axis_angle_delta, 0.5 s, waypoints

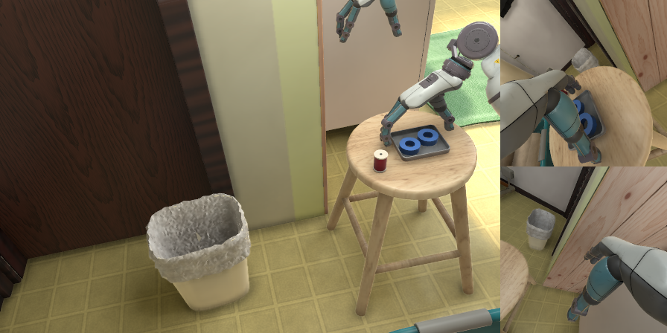R 596 -266 662, 0 0 -100, 100 0 0, 119, tips 21 -14 152, 30 130 154, 6 130 155. L 496 -19 509, -2 18 -98, -97 -24 -2, 119, tips 21 25 146, 30 -141 147, 6 -141 148. Camera 731 880 1281, 16 -71 -69, -99 -9 -14

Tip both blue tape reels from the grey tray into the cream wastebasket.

right position: 0.0 0.0 0.0
left position: 0.0 0.0 -1.8; rotation: -0.75 -0.61 0.27 0.1; thumb: 0.0 0.0 0.0; index: 0.0 0.0 0.0; middle: 0.0 0.0 0.0
